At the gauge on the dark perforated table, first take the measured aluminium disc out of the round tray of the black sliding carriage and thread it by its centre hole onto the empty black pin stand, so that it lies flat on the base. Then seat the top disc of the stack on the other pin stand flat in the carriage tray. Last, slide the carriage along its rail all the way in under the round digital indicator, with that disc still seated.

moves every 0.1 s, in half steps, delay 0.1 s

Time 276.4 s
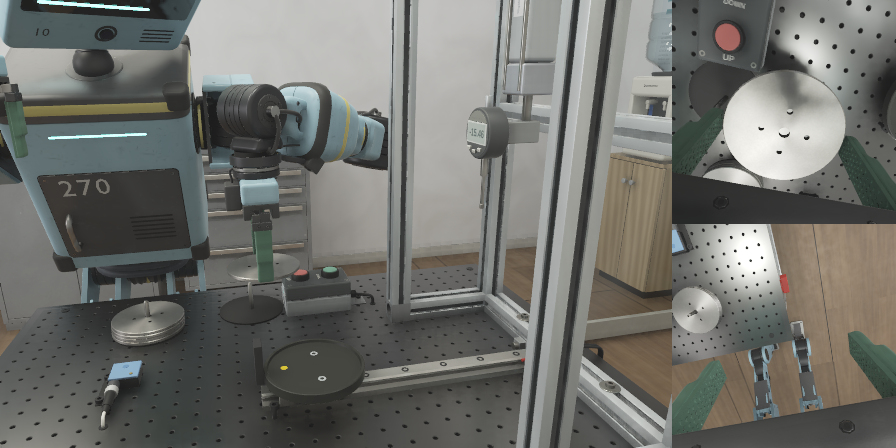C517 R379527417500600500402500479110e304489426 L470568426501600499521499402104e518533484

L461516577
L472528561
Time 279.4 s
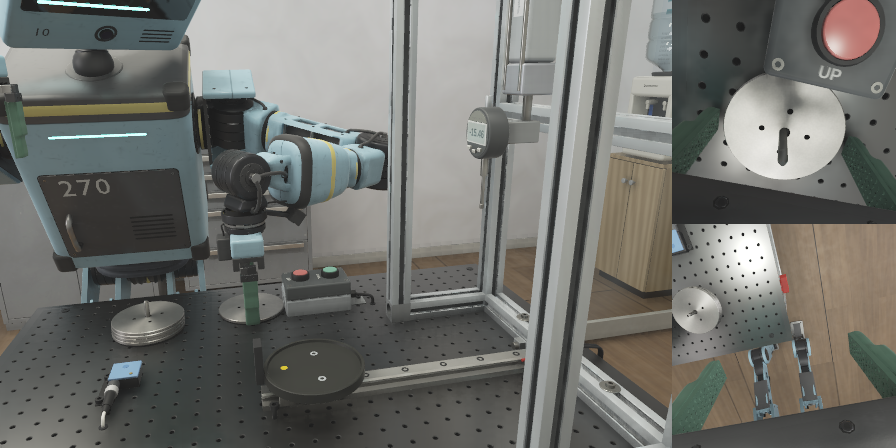C517 R379527417500600500402500479110e304489426 L464591439500600500521500402110e520542491

L470424489
L442450475
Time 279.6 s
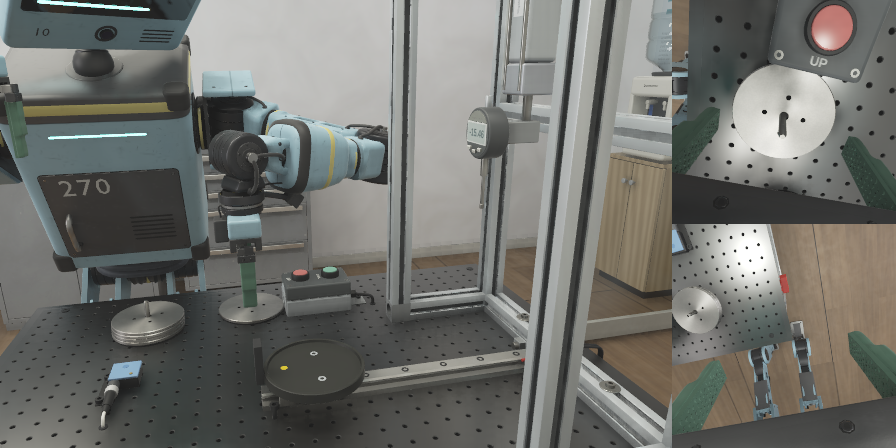C517 R379527417500600500402500479110e304489426 L462580438500600500521500402110e518538487

L415482465e451498419
L404498460e442488413
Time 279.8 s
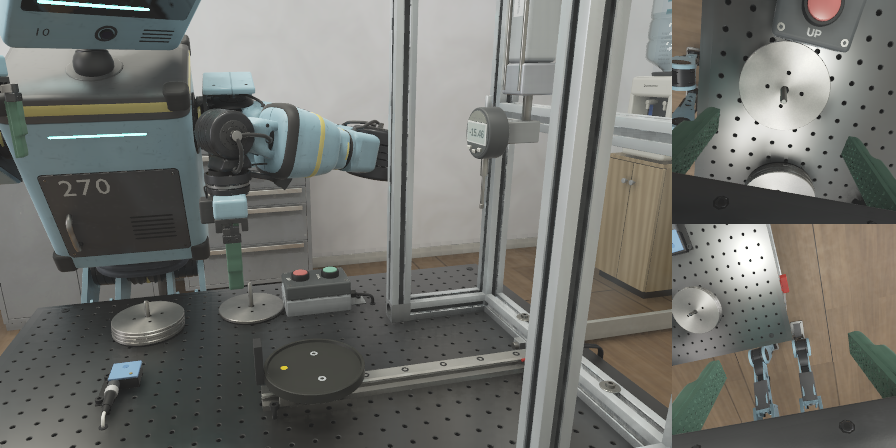C517 R379527417500600500402500479110e304489426 L454576435500600500521500402110e513538478

L404500460e439478420
L406500461e432486426
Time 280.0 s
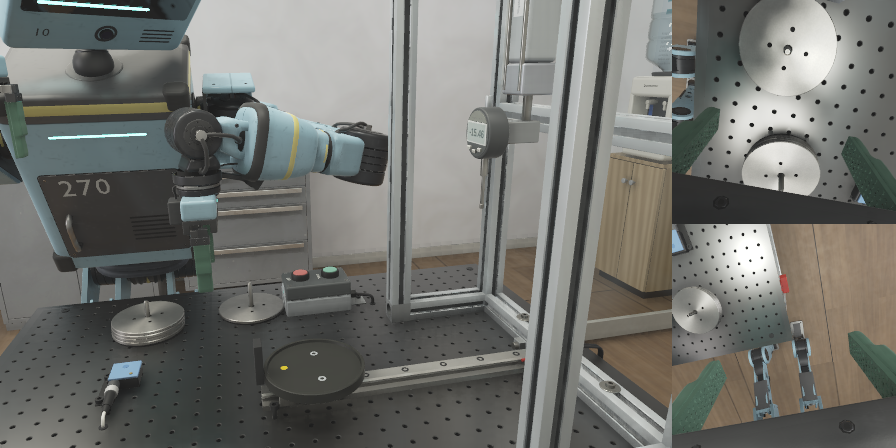C517 R379527417500600500402500479110e304489426 L446576431501600500521500402110e509537473

L415502465e436498440
L443514477e454510462
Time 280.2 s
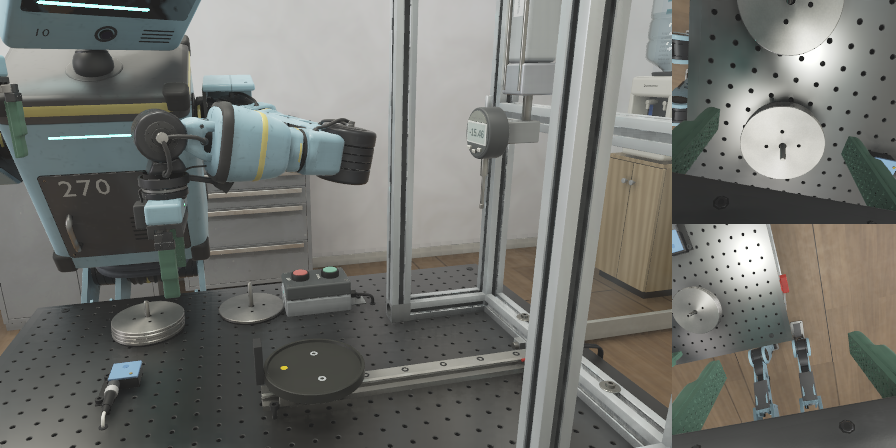C517 R379527417500600500402500479110e304489426 L436576427501600500521500402110e502535465

L470524489e480510484
L489520497e493508496
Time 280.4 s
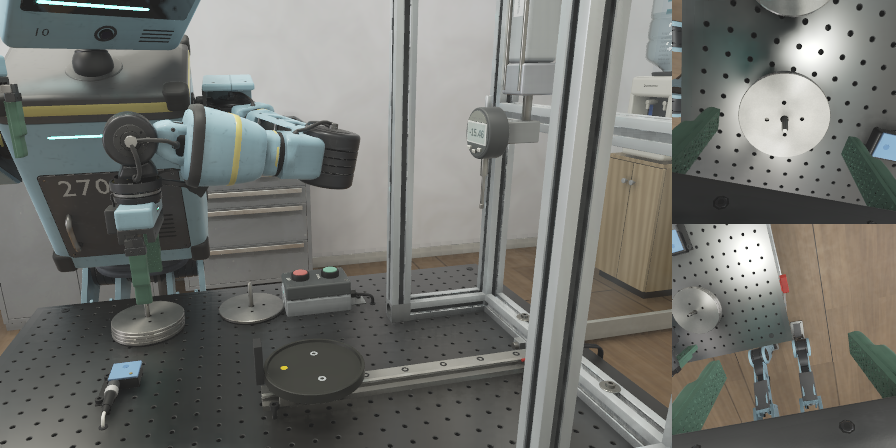C517 R379527417500600500402500479110e304489426 L428578424501600500521500402110e495536459

hold
hold
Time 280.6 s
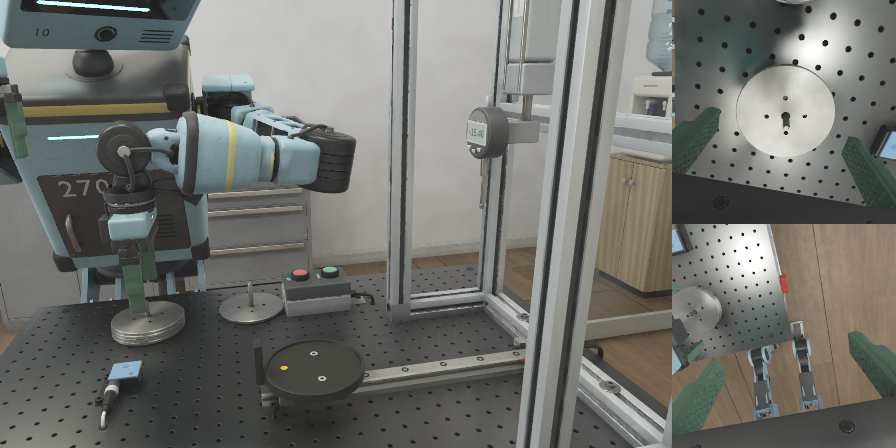C517 R379527417500600500402500479110e304489426 L427580424501600500521500402110e495536459

L500500500500500502500
L500502500
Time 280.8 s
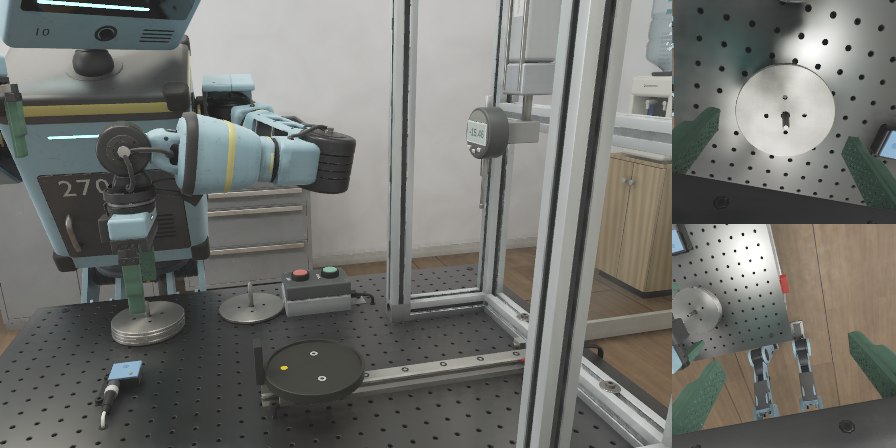C517 R379527417500600500402500479110e304489426 L427580424501600500521500402110e495536459

L502520500
L501536498
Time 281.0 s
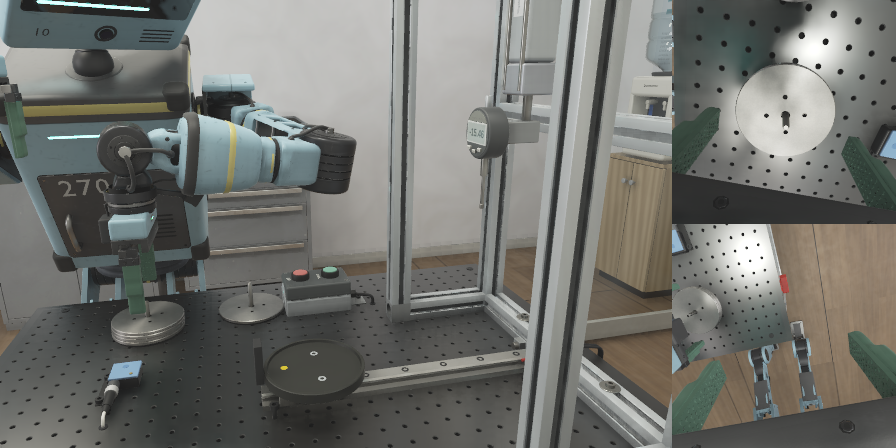C517 R379527417500600500402500479110e304489426 L427580424500600500521500402110e495537459

L500536498
L500528500
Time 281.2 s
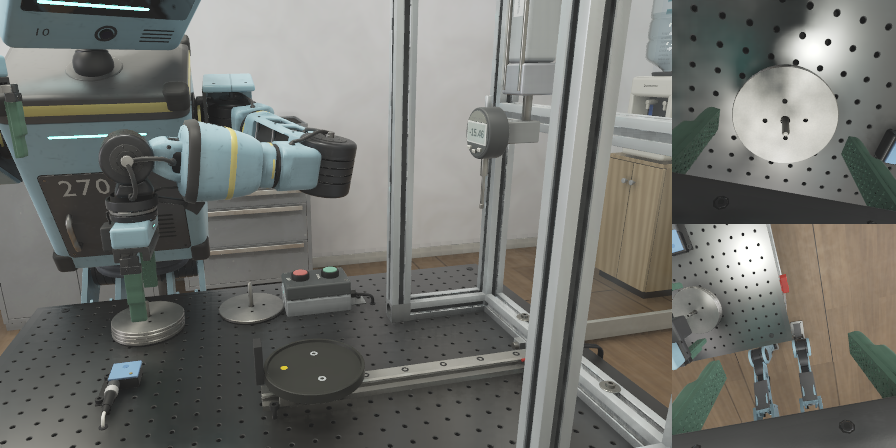C517 R379527417500600500402500479110e304489426 L427585424500600500521500402110e495540460

L500522500
L500516500
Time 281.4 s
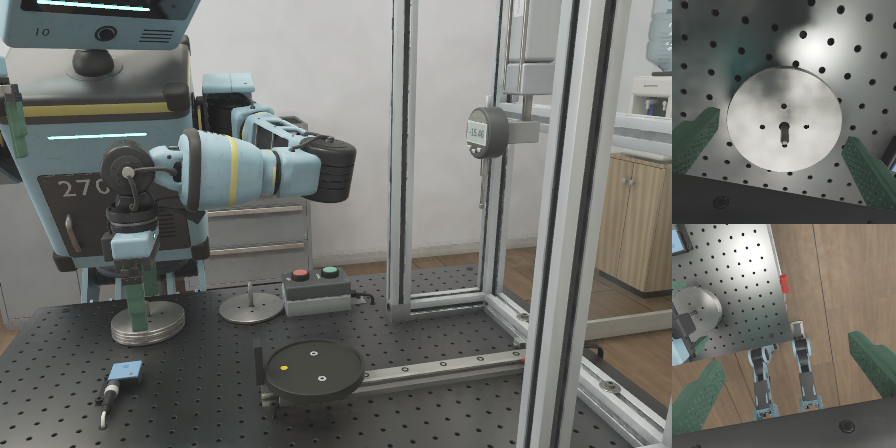C517 R379527417500600500402500479110e304489426 L427588424500600500521500402110e495541460

hold
hold
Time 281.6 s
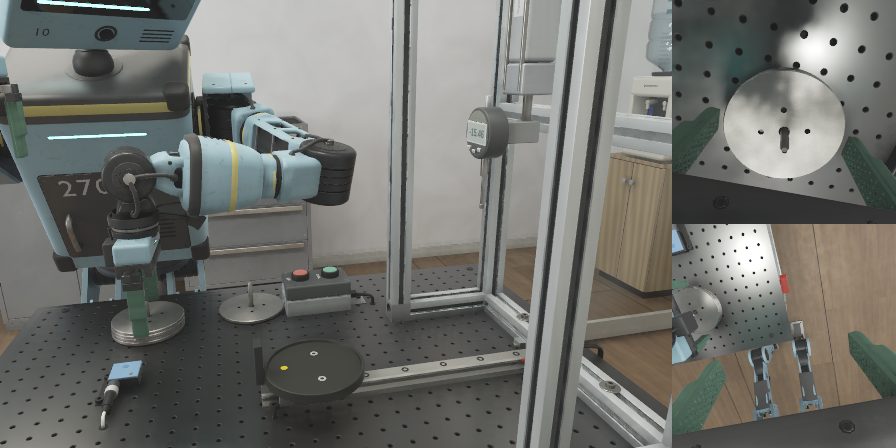C517 R379527417500600500402500479110e304489426 L427589424500600500521500402110e495542460

hold
L502500500500500500460
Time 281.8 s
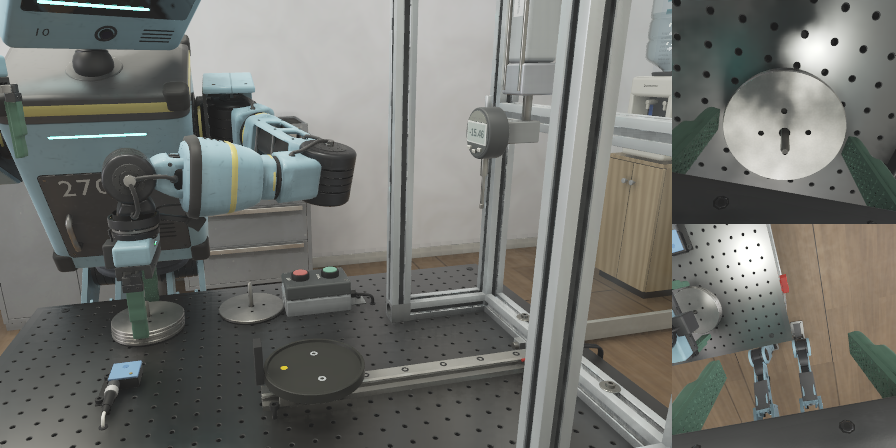C517 R379527417500600500402500479110e304489426 L427589424500600500521500402110e495542460

L502500500500500500460
L500500500500500500460
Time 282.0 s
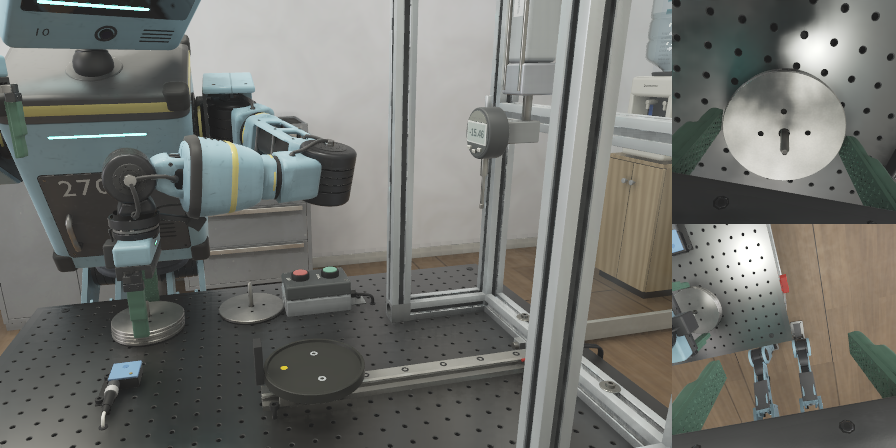C517 R379527417500600500402500479110e304489426 L427589424500600500521500402104e495542460

L500500500500500500490
L500500500500500500490
L500500500500500500490
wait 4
L500480500
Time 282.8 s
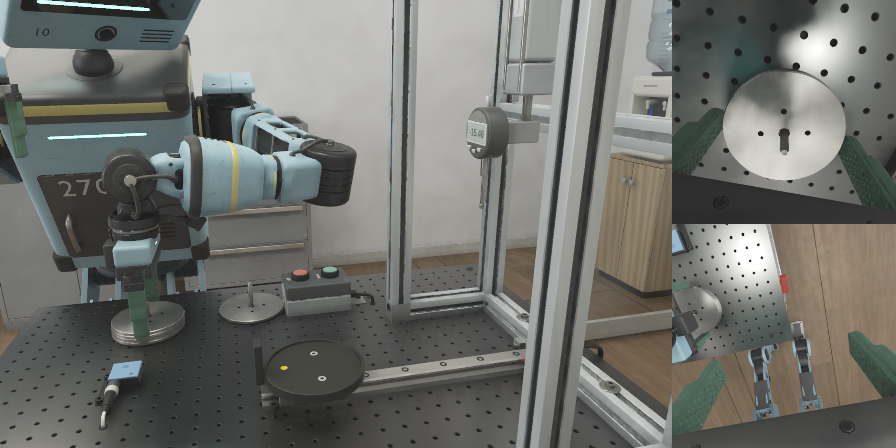C517 R379527417500600500402500479110e304489426 L427589424500600500521500402104e495542460

L500460500
L498448500
